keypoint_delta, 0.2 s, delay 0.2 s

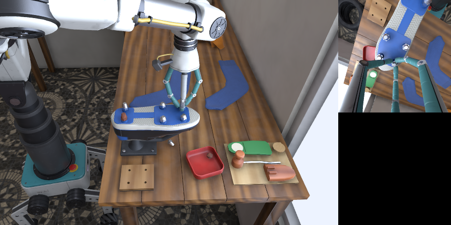R 45 542 594, 0 100 0, 2 0 100, 15, tips 0 -13 199, 12 1 198, -11 11 199. Base. Camera 710, 1 70 72, 100 -1 0

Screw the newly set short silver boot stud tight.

R502500500510501490489501510t500492500i507508500m494501500
